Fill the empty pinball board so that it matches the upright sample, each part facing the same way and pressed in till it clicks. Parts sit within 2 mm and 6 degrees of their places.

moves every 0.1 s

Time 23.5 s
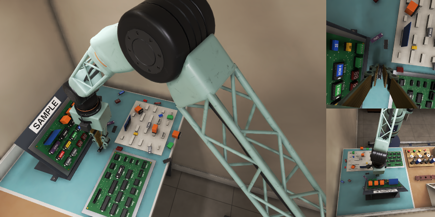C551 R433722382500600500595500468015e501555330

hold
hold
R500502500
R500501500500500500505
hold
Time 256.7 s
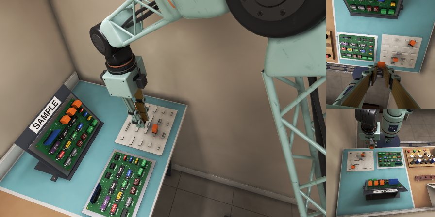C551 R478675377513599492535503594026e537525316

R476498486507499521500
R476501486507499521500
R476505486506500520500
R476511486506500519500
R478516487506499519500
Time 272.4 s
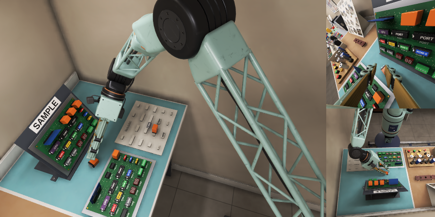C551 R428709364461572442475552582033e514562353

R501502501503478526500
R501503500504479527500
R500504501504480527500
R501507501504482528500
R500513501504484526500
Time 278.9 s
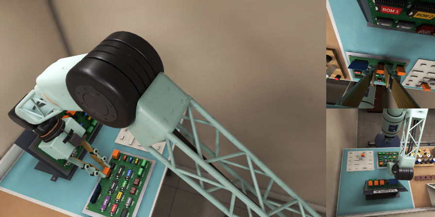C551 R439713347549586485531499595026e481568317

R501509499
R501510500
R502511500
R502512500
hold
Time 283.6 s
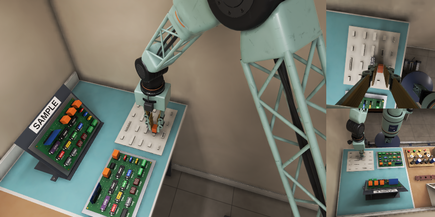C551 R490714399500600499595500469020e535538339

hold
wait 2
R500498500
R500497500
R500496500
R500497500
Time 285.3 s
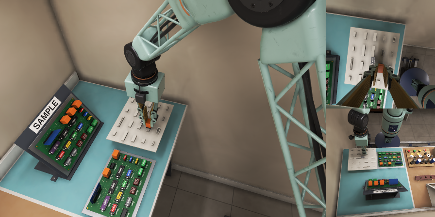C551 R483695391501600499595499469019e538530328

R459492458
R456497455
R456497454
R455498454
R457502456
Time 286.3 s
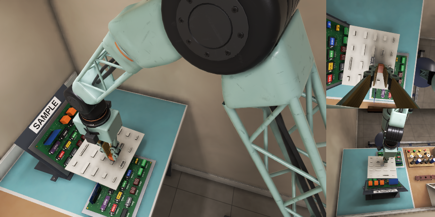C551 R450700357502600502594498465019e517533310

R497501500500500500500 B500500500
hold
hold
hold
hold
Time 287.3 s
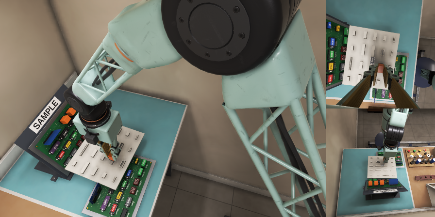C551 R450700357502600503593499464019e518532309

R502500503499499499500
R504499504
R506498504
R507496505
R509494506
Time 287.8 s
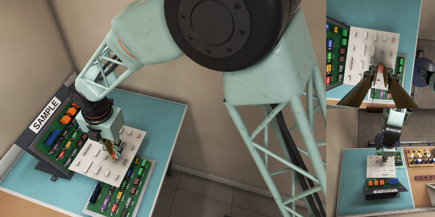C551 R452699359503600501594498465019e519532310

R510494507
R510495507
R508495506
R506496505
R504497503
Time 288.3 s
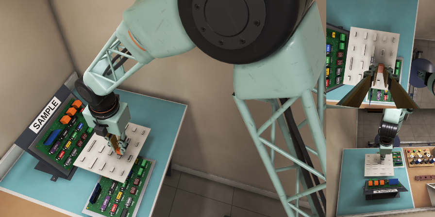C551 R457698362503600501594498465019e522530311

hold
R501498500
hold
R500498500501500501500
hold
hold
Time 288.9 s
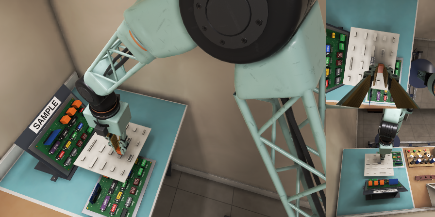C551 R457697362503600502594498465019e523530311

hold
R503498503
R507498507501499501500
R512497513502498501500
R517496518503498501500
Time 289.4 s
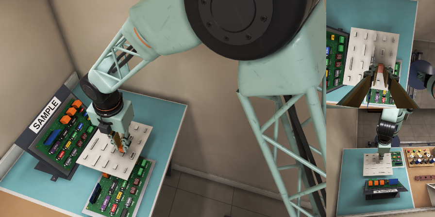C551 R460697365502600502594499467019e525529312

R520497522
R522498524503498501500
R521499524
R522498524503499500500
R521499525
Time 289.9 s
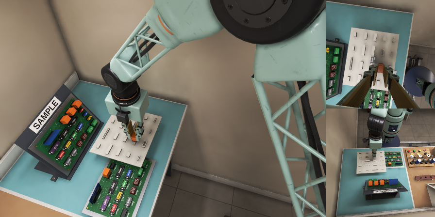C551 R472697378501600505595501470019e532528317

R521498524
R521498524
R521499524
R521500525
R520502524
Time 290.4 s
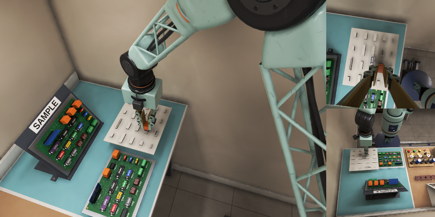C551 R483697391501600505595501470019e538529324

R517506519
R513512515
R508516509
R503518503
R500518500
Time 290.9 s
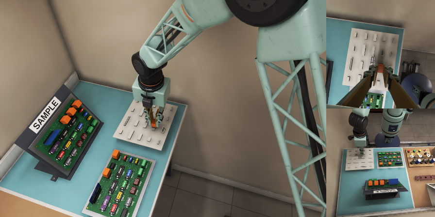C551 R490705398501600506595501469019e538532332

R500518500
R500515500
R500511500
R500506500
R500501500500500501500
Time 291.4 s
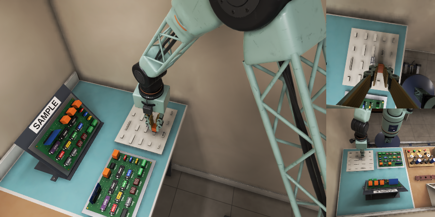C551 R490713398502600507595501470019e534536335

R500501500498499501500
R501503501
R500503501499499501500
R500501500
R500501500
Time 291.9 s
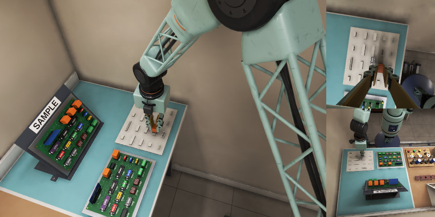C551 R490714398501600505595500470019e534537336

hold
hold
R500501499502499500500
R499501498505499499500
R499501497508499498500
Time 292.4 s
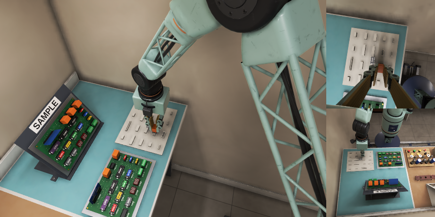C551 R490714398503599510596500470019e534536335

R499501496509500497500
R499501495509500497500
R499502495509500497500
R499502494509500497500
R499502494509500497500
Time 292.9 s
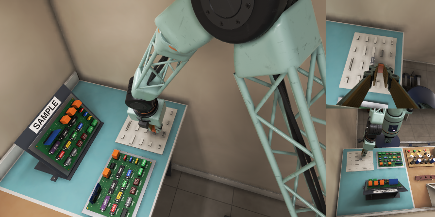C551 R489714396509595531596500471019e528534326

R499502494508500497500
R499502494509500497500
R499502493510500497500
R500503493510500497500
R500503494510500496500
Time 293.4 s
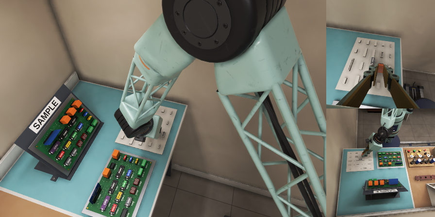C551 R488714394514585551596501471019e518536319

R500503494509500496500
R500503494509501496500
R500503495508501497500
R500503496507501497500
R500502496506501497500
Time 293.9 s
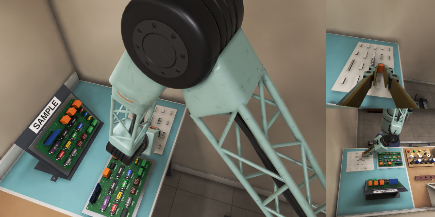C551 R487715391520572567596500471019e506542314

R500501496505500498500
R501499497503500499500
R501498499
R500497500
hold
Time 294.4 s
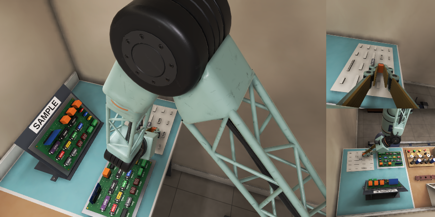C551 R487715391521569569596500471019e502544313

R500498500501500499500
hold
R500499499501500500500
hold
hold
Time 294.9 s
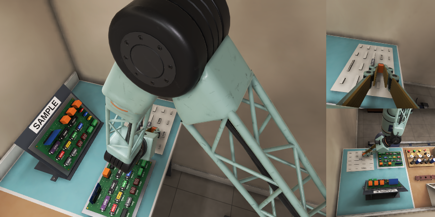C551 R487715390521569570596500471019e502545313

R500499500
hold
hold
R500500500501500499500
R500502500500500498500
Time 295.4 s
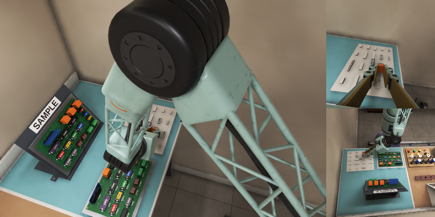C551 R487715391522568569596499471019e502545313

R499503500499500497500
R498502500499500495500
R497501501498500492500
R496501501497499491500
R496501502497499490500
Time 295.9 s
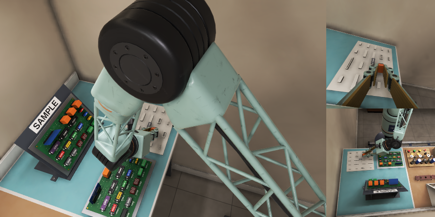C551 R486715391532568566594484470019e498548313

R496502502497499489500
R496502501497500489500
R497502501497500491500
R498500501498499494500
R498499501499499497500
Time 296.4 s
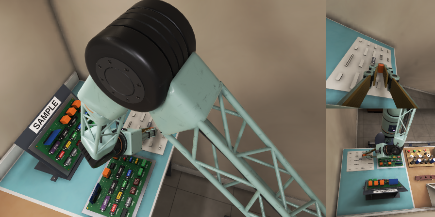C551 R484715391543565563590467472019e492554314

R499496501
R499494500
R500493500
R500495500
hold
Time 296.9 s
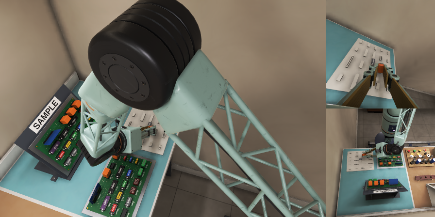C551 R484713392543565563590467472019e494552313

R500499500500500499500
hold
hold
hold
R500494500
R500485500
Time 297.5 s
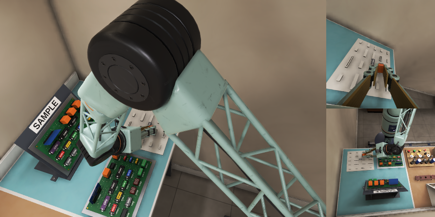C551 R484712392543564563590466472019e494551313

R499473499499500501500
R496465497498501502500
R489468489494502505500
R480477480490502508500
R472487471485503512500
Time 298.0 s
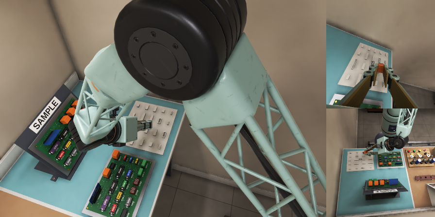C551 R479697387539573557592471474019e506539306

R465493464480504516500
R461496462478505517500
R461498462477505518500
R462501464477504518500
R463504465477504517500
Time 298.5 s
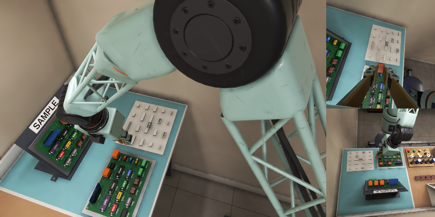C551 R459694367518595525596489473019e517531304

R467512469479504515500
R473521475482504513500
R482529483487502509500
R491532492493501506500
R497527497497501503500
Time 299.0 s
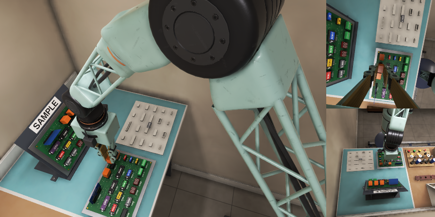C551 R447706356501600500595499470019e514535311

R500518499
R501509500
R501503500
hold
hold
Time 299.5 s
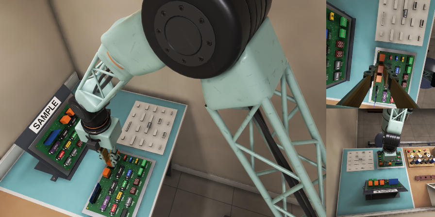C551 R447710356500600499595500469019e512537313

hold
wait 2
R499502500
R499503500
R500503500
R500502500
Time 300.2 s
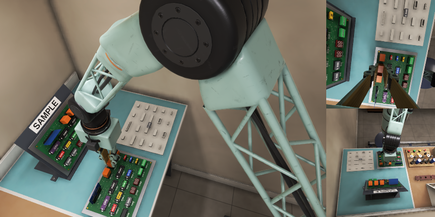C551 R447711356500600499595500469019e512538314

R500503500
R500504500
R500504500
R500505500
R500507500
R500508500
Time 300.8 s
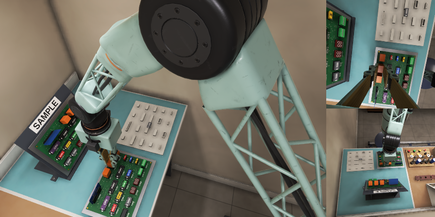C551 R447712356500600499595500469019e511538314

R500509500
R500510500
R500512500
R500512500
R500510500
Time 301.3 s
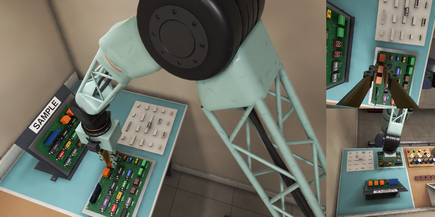C551 R447713356500600499595500469019e511539314

hold
hold
R500505500
R500501500500500500510
R500500500500500500506
hold
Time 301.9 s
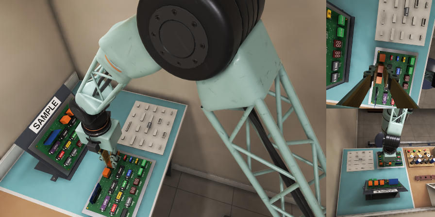C551 R447713356500600499595500469022e511539314

hold
R500499500
R500495500
R500489501
R503481503
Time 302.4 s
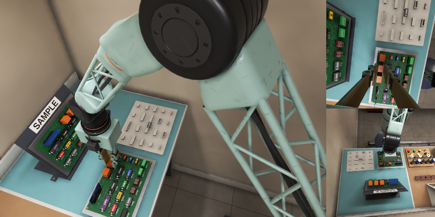C551 R447711356500600499595500469025e512538313

R506478508
R513484519500499500497
R520495530
R527502541
R531503546
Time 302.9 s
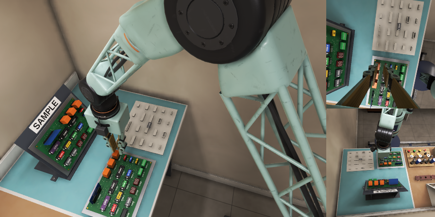C551 R455704368500600499595500470022e520535318

R533504548
R534505548
R533505548502499499500
R532506548
R530510544
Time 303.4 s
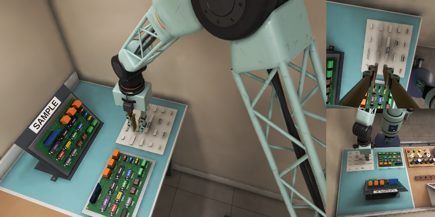C551 R473707394499600498596500471022e529538334

R527515539502500499500
R519514528
R511509516
R505505506
R501502502
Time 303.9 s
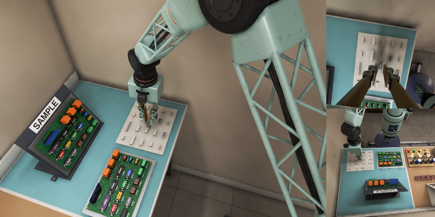C551 R483713407499600499596500471022e532542343

hold
hold
hold
hold
hold
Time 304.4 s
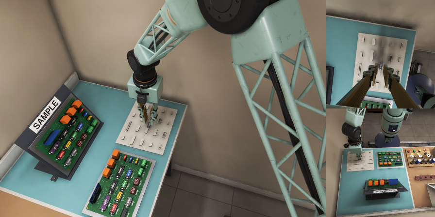C551 R483712407500600500596500471022e532542343

R500506500
R501512499
R501515500
R500512500
R499508500
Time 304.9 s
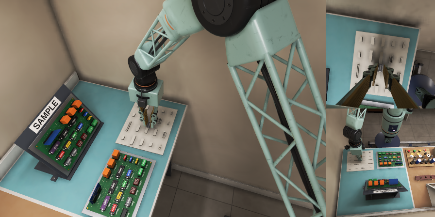C551 R483718407500600500596500471022e530545345

R500505500
hold
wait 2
R500500500500500500488
hold
hold
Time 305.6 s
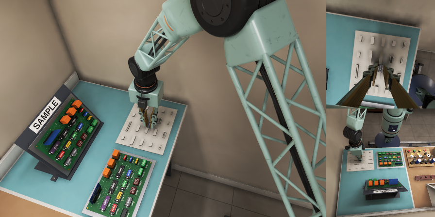C551 R483719407500600500596500471022e530545345

hold
hold
hold
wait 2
R500500500500500500510
R500500500500500500506
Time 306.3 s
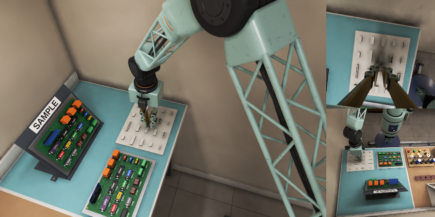C551 R483719407500600500596500471014e530545345

hold
hold
hold
hold
R500499500500500500490
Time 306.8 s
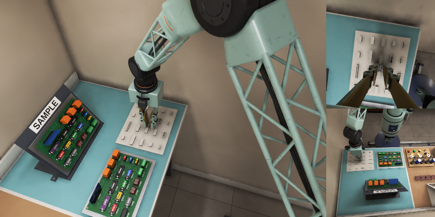C551 R483719407500600500596500471020e530545345

hold
hold
hold
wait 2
R500493499
R499486497500500500504
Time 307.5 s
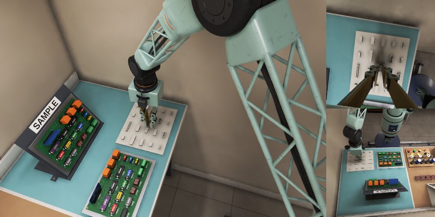C551 R483717407500600500596500471013e530544345

R498477487
R495474476
R492479459500501500500
R489491447
R489498440
